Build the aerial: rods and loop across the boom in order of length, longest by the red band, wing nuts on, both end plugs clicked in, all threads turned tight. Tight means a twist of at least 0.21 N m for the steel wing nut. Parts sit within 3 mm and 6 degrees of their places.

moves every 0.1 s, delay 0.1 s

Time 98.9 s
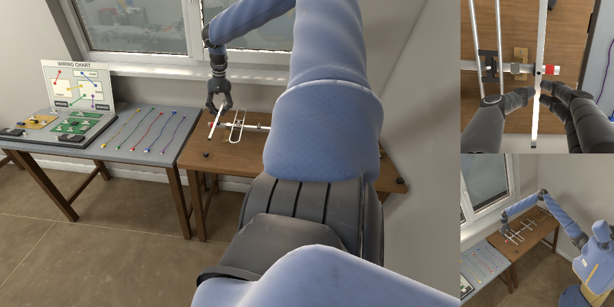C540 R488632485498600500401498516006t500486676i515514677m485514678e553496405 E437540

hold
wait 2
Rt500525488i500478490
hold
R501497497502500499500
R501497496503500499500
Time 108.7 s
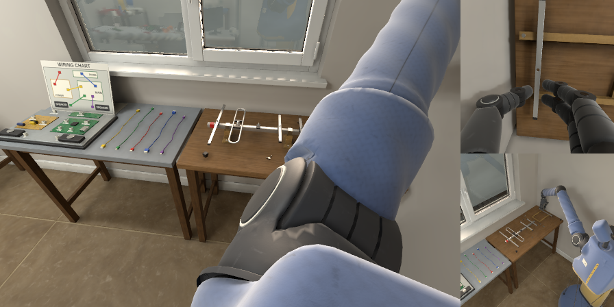C540 R672646471506600499401506516016t500480677i515518678m485519678e605505383 E437540

R500516500
R500513499
R500509499
R499506498t500504500i500495500m500496500
R499504499t500505500m500495500
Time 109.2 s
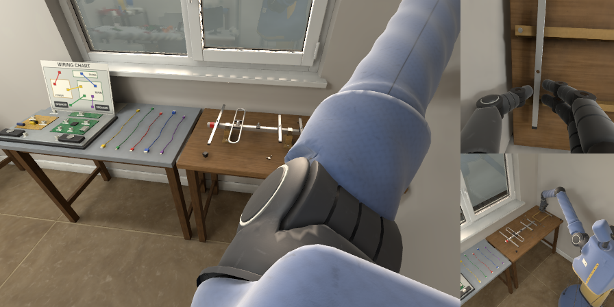C540 R672653472506600499401506516016t500480677i515518678m485519678e606510384 E437540

R499502499t500505500i500494500m500495500
Rt500501500i500499500m500495500
Rt500506497i500495498m500496498
Rt500517492i500487494m500488495
Rt500525487i500481491m500482491
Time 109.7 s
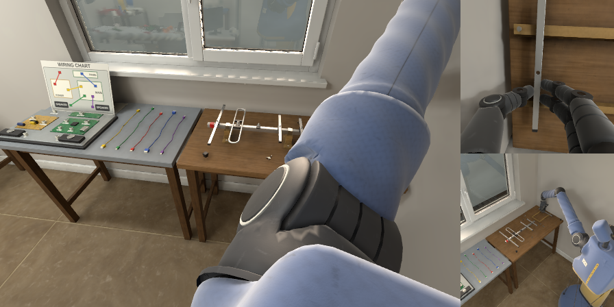C540 R672655472506600499401506516009t500483677i515515679m485515678e606511385 E437540

Rt500519491i500485493m500486494
R499496499i500484494m500486494
R498492499
R495486499
R490479499
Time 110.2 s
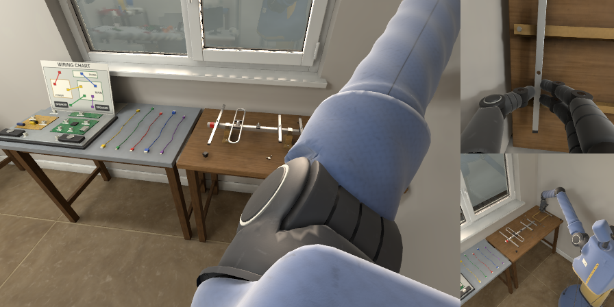C540 R672654472506600499401506516006t500485676i515514678m485514678e606510384 E437540

R484470500
R477464500
R468462500t500520491i500483492m500484493
R460462501t500522489i500481491m500482492
R453466502t500525488i500479490m500480491
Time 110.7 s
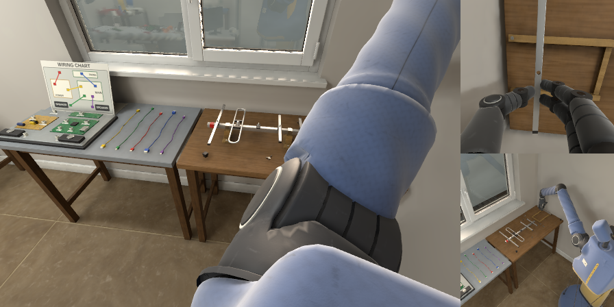C540 R664641472507600500401506516006t500485676i515514678m485514678e601495381 E437540

R448471502t500526487i500478490m500479491e478477502
R444479502
R441485502
R440491502t500523488i500480490m500481491
R440494503t500524488i500479490m500480491
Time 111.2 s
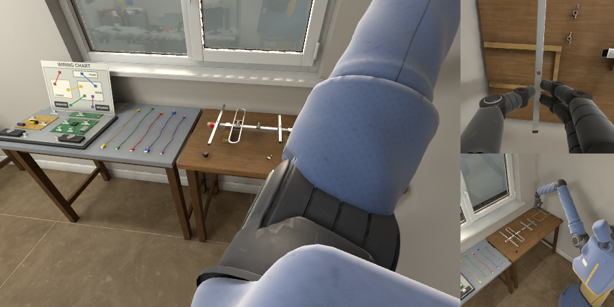C540 R634626473507600500401507516006t500486676i515514678m485514678e590478378 E437540

R438497502t500523488m500481491
R438497502t500519491i500483492m500484493e482497509
R439497502t500518492i500484493m500485494e481499511
R439498502t500519491i500483492m500484493e483501511
R439499502t500518492i500484493m500485494e485503511
